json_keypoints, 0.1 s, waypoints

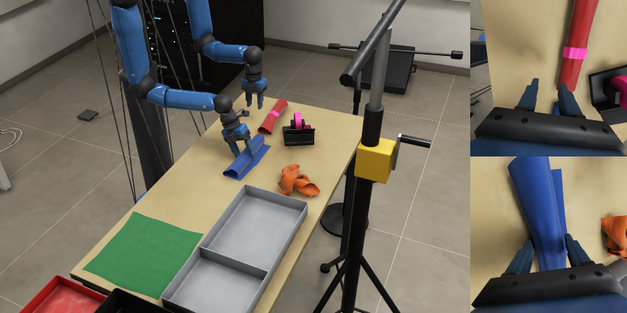R 466 -144 28, 37 0 -93, 93 0 37, 62. L 399 89 107, -1 0 -100, 100 0 -1, 40. Base. Camera 1190 -1476 1165, -40 69 -60, 89 46 -6
{"right": {"points": [421.4, -143.9, 139.0, 427.7, -143.6, 12.3, 504.1, -143.5, 42.8]}, "left": {"points": [399.7, 89.6, 226.7, 429.1, 89.5, 106.6, 369.0, 89.3, 106.9]}, "base": [0.0, 0.0, 0.000]}

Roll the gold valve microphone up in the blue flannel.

{"right": {"points": [419.4, -143.2, 137.5, 438.6, -142.7, 14.9, 496.5, -142.6, 40.2]}, "left": {"points": [401.3, 89.8, 227.0, 430.6, 89.6, 106.8, 370.5, 89.5, 107.1]}}
